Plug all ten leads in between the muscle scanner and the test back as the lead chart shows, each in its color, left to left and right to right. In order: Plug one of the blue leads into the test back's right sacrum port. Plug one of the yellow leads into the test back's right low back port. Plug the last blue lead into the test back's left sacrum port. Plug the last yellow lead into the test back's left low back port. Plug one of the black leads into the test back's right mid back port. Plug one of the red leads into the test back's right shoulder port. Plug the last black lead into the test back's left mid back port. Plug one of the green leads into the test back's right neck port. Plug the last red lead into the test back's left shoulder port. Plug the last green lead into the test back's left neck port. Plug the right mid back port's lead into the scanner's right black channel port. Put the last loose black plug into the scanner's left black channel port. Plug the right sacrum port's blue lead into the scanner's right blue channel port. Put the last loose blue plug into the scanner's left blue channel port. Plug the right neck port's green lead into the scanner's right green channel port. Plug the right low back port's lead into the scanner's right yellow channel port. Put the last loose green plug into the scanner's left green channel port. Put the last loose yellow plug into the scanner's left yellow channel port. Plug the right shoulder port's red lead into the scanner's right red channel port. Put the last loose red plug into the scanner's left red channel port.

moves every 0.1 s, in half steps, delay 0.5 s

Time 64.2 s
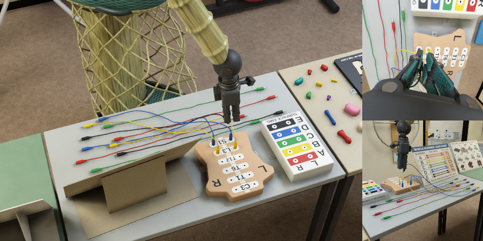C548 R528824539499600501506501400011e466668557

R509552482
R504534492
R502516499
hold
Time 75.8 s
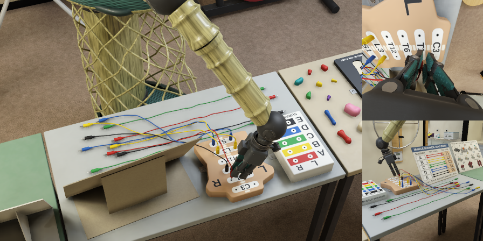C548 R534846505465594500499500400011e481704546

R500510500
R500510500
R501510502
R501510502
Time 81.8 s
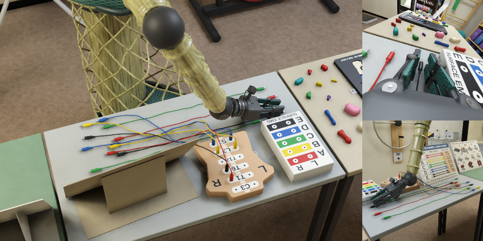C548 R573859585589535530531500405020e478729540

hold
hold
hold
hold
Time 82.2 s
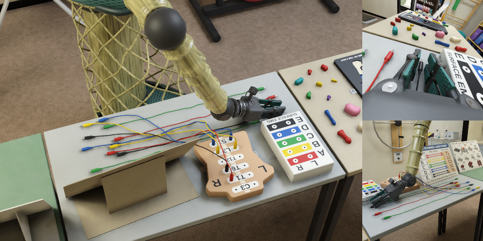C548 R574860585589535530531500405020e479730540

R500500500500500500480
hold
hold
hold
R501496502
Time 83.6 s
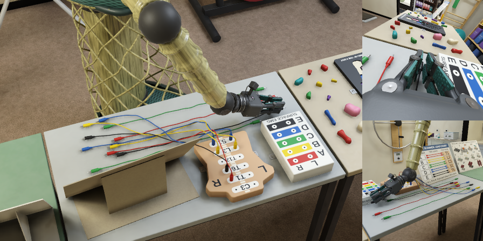C548 R572850582586543526529500404011e472714540

R453482419488514561500
R452488417488514561500e514456529
R452492417491512562500e519478521
R453494414492512561500
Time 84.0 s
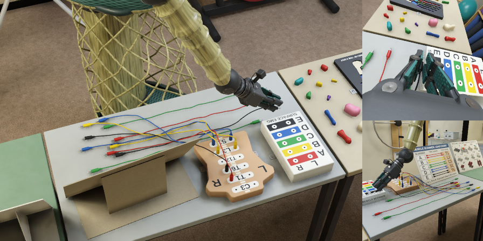C548 R566839571567572516522500402011e474686550

R456498415492514561500
R464504413494514561500
R472510412496512560500e581554516
R484522419498510551500
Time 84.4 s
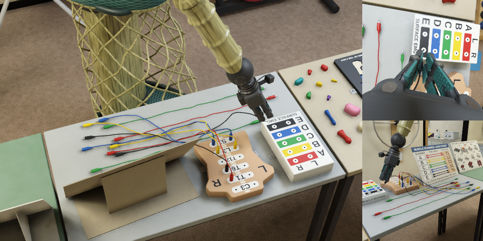C548 R555835553531595504513500401011e475677555

R500536429497506535500
R508544447497502518500
R508544472
R505532490
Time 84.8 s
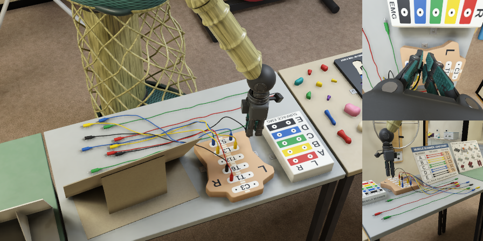C548 R545836534486599500503501400011e486683557

R504514499
hold
hold
hold
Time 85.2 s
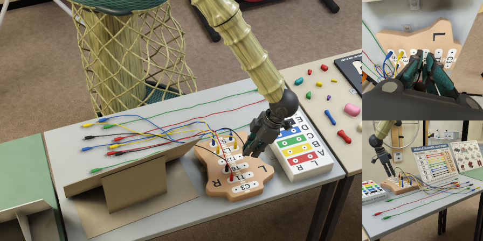C548 R545843521465594501499501400011e495698557

R498502501
R498506501501500502500
R500508500
R501510502
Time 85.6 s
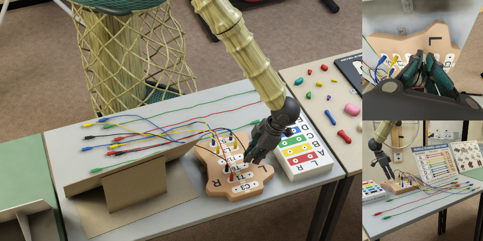C548 R546846520465594500499500400011e496700556

R501510502
R500510500
R500508500
R500512500
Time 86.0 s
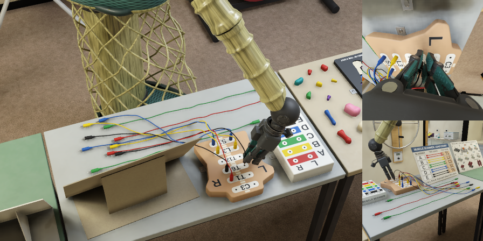C548 R545848520464593501499500400011e497701556

R500512500
R500514500
R500514500
R500516500e509508503
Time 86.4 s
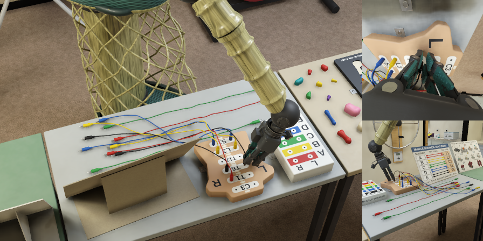C548 R545850520464593501499500400011e497703556

R500518500
R500518500
R500500500500500500500
hold
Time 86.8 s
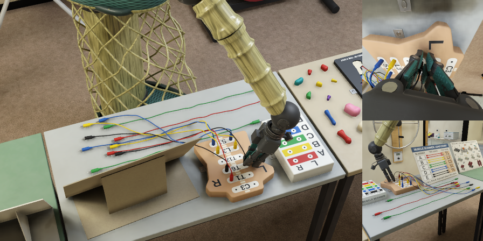C548 R545851520464593501499500400011e498705556

hold
R500500500499500498500
hold
R500500500
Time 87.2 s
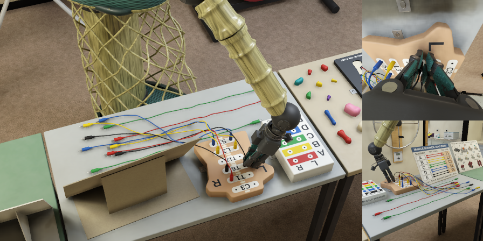C548 R546853520463593500499500400011e499705557

R500500500499500498514
R498500501499500498509
hold
hold
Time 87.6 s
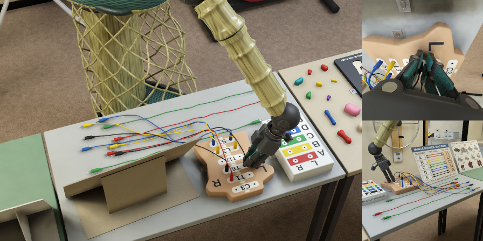C548 R545852520464593501499500400011e499705556

R503494503
R514476506
R525456517
R527444546500498494500
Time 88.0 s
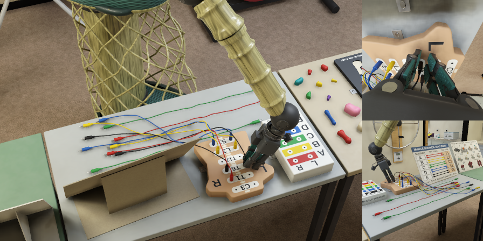C548 R545853520464593501499500400020e498705556

R526442574500496481500e481422519
R516454596500494462500e453406511
R506474609502490447500e430410499
R500490609504490440500e425430490
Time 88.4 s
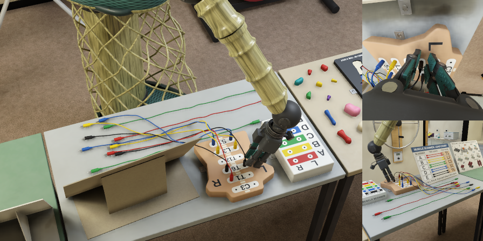C548 R548848522465593501499500400020e498701557

R498498604504490442500e444450495
R498502597506490448500e476462510
R498504593507492451500
R498506591507492451500e537480536
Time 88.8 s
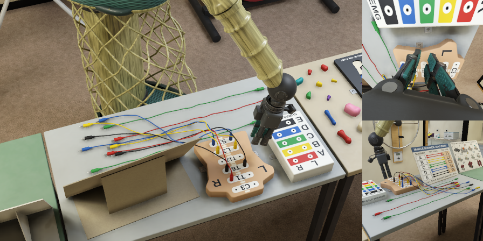C548 R552838541490599499504499400020e490683560

R495510596509490449500e523510507
R492514599509490444500e503544472
R491520604512488439500e493580446
R494524611513488437500e487616427
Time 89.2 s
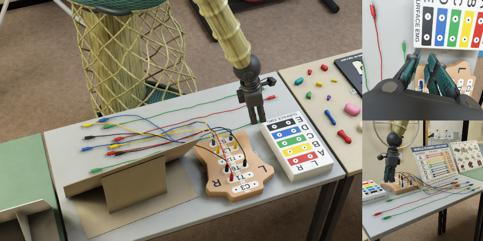C548 R552838562530595503511500401020e486672564

R499524608512490439500
R502526596512490446500e505646444
R504532589512490454500e520642464
R509540581509494468500e531630486
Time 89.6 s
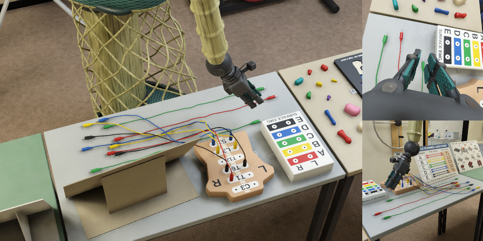C548 R551841585565575512518500402020e490680562

R515546567505498482500e533602498
R520544542e532572509
R518534522501498497500e525546511
hold
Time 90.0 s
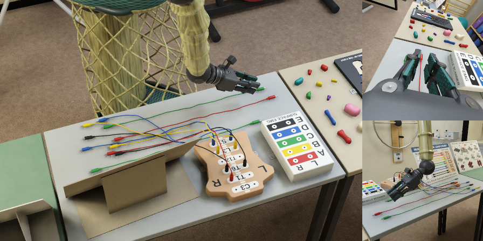C548 R551846606587543523526500403020e492708551

R503504501500500500500
hold
hold
R500502500
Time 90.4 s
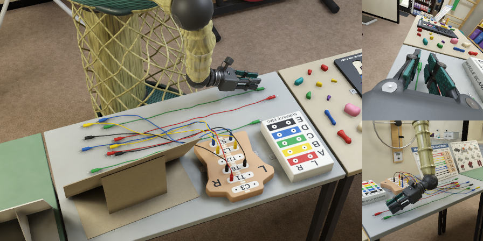C548 R555855617590535525527500404020e499724552

R504506499500502500500
R506508498
R506508498500502500500
R506506500
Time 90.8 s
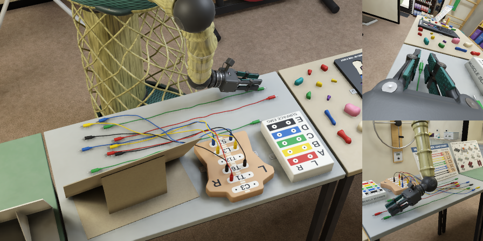C548 R555855617590535525527500404020e499725552

R506506500
R506508500
R507508502
R507508502
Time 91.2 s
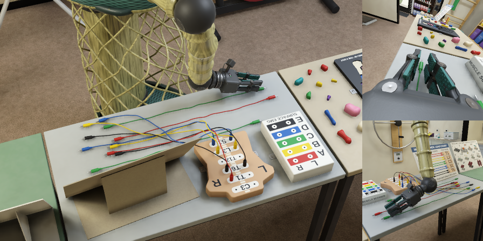C548 R556857616591535524525501403020e500726552

R505508503
R504506501
R506506500
R500500500
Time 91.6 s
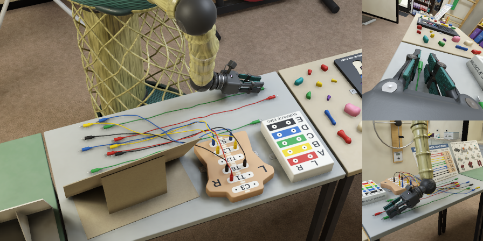C548 R558858616591535524525500403020e500728553

hold
hold
hold
hold
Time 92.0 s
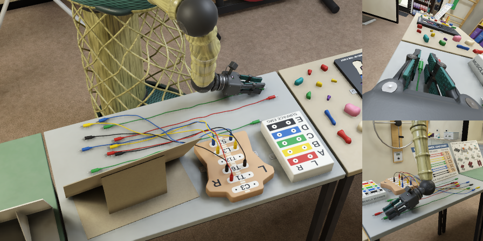C548 R559860616591535524525501403020e501729553

hold
R500500500500500500480
hold
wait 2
R501496502
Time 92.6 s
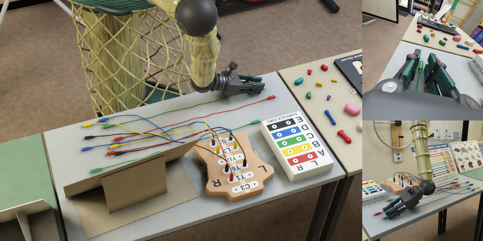C548 R558860616591535524525501403020e501729553

R500476500
R500452494498500501500
R494426483497500505500
R491408471497502511500
R485410461496504520500e442368498
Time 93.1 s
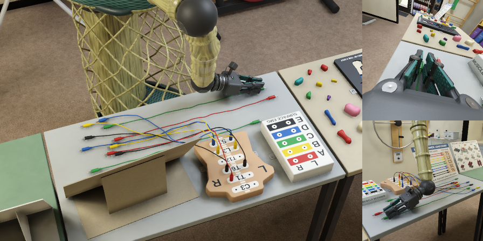C548 R558860616591535524525501403011e501729553

R481422456494504527500e445362511
R477430449493506532500e453360530
R470436440492506534500
R463442430493506536500
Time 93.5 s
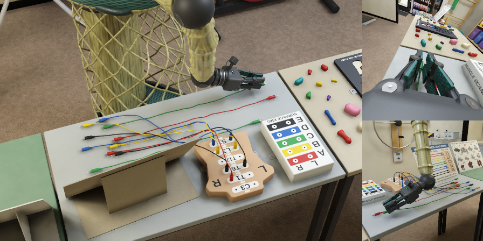C548 R558847613590538523525500403011e495711552

R454450416491508538500
R445460402491508543500e434394542
R443470390492508547500e427420528
R445480383493508549500e428446513
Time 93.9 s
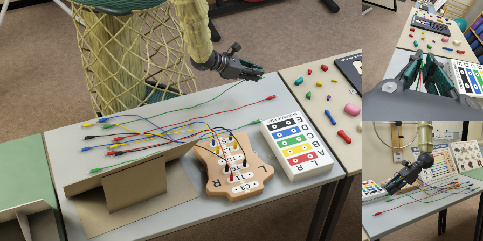C548 R553830603581556518521501402011e483681556

R452488377493508549500
R461494374493510549500
R471500371493510549500e482510485
R481502370494508548500e512522486
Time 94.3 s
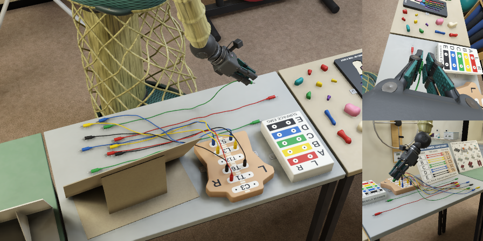C548 R542820584562578511516500401011e467660564

R491506368494508548500
R498512370494508548500
R502520371494508548500e585560489
R508528374496508547500e603576492
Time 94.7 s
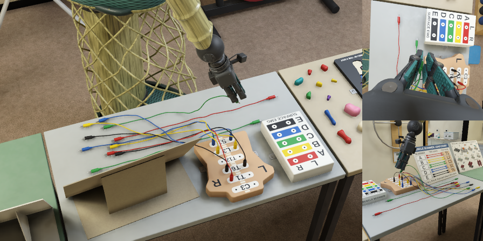C548 R532818557532595504510501401011e455658560

R515540384497508543500e606594491
R523556396497506535500e602608490
R524568412496502527500
R524576438e548608480
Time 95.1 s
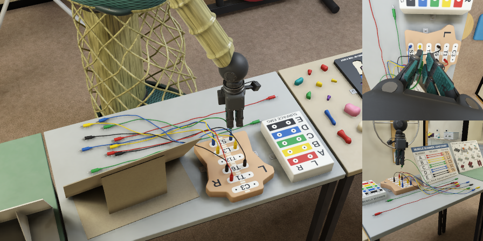C548 R530820528497600501504501400011e466669556

R519572460497500503500
R510560478
R508542491
hold
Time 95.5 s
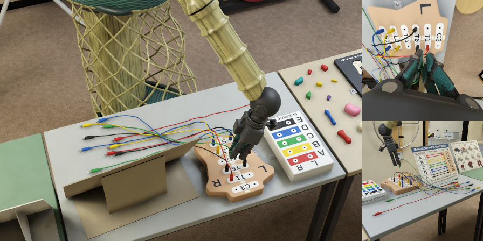C548 R534830504468595501499501400011e486691553

R503502501
hold
R498500501
hold
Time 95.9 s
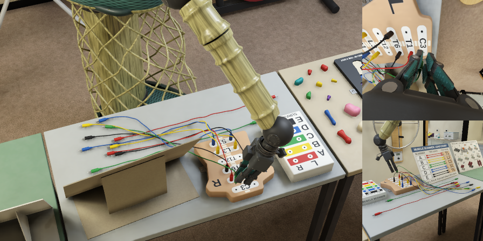C548 R537844496464593501498500400011e490706550

hold
R501502502
R498506501501500502500
R498510501
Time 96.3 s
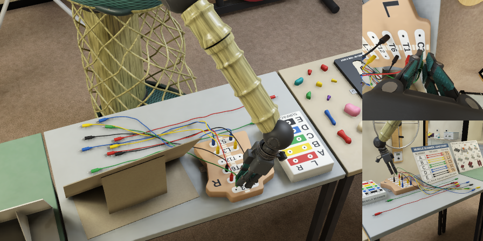C548 R537846496465594500499500400011e490707550

R498512501
R499510503
R501508502
R501510502
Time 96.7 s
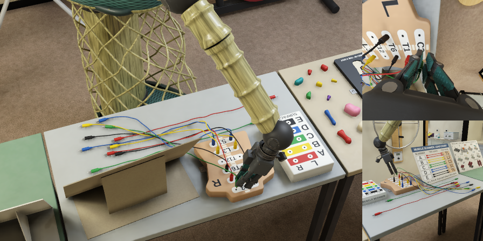C548 R537846496465594500499500400011e490708550

R500514500
R500514500
R498512501
R498514501
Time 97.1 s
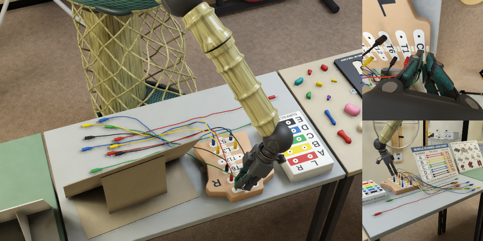C548 R537849496464593501499500400011e491710550

R498518501
R498520501
R497520499
R500500500
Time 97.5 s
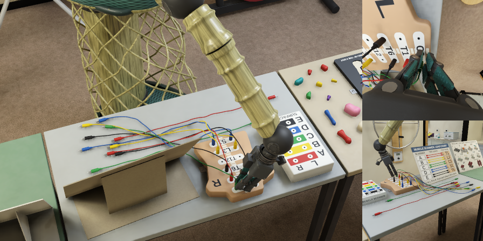C548 R537851496464593501498500400011e492711550

hold
hold
hold
hold
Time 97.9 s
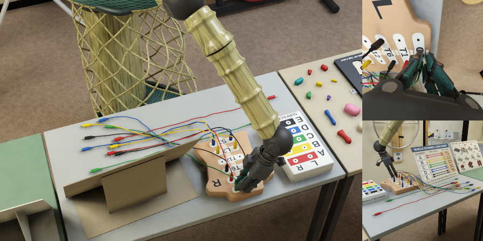C548 R537852496463593501498500400011e492713550

hold
R498502501500500500515
R498502501500500500509
hold
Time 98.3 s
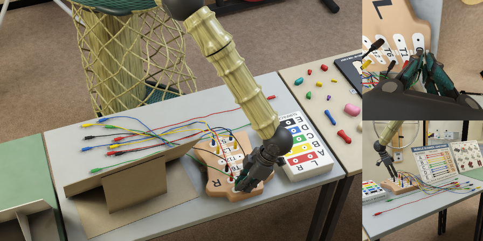C548 R537852496464593501498500400011e491712550

hold
R505488503
R516470505
R527450519
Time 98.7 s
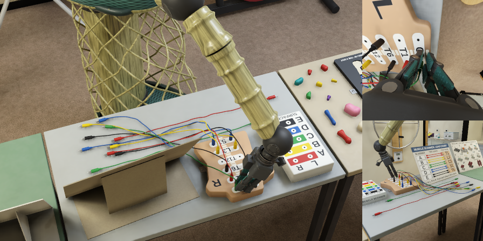C548 R537852496464593501498500400019e491712549

R532434540501498496500
R534428565500496487500
R531436589500494468500e429408494
R527450609502490453500
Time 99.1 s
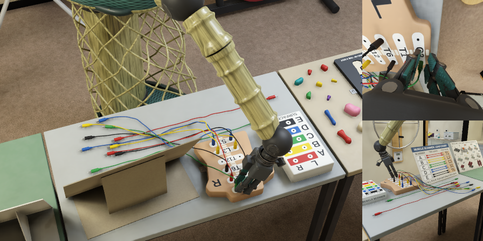C548 R537851496464593501498500400020e491711550

R522468619505486444500
R519484624506486441500
R520496626508486441500e415466483
R518502629510486440500e434484484
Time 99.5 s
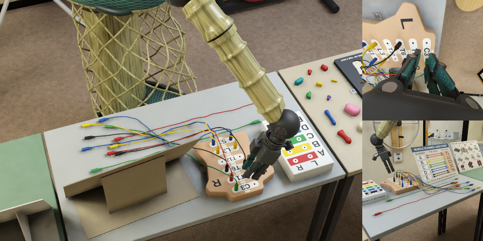C548 R545837507471596500501500400020e484694551

R516508629512486439500
R513516626512486439500
R515522625514486441500e491542478
R517528625517486442500e485578459
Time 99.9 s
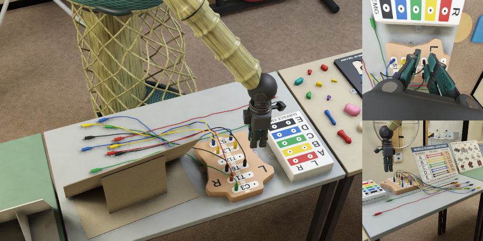C548 R550831532513599501511500401020e465680549

R515534619517486442500
R515538611516486444500e529612465
R517546606516488446500e589604496
R524552606516488453500e621602518
